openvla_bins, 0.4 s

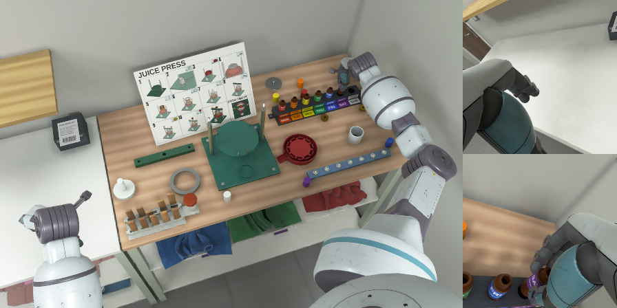R 459 -290 1727, 1 53 85, 15 -84 52, 19, tips 21 38 153, 34 76 154, 9 78 154. L -494 222 1188, 1 54 84, 91 34 -23, 119, tips 21 13 152, 30 -130 154, 6 -130 154. Base. Camera 1406, -1 -54 -84

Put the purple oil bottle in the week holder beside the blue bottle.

128 139 145 128 128 128 7 128 128 128 128 128 128 128 128 128 128 128 128 128 128 128 255 128 128 128 128 128 128 128 128 128 128 128 128
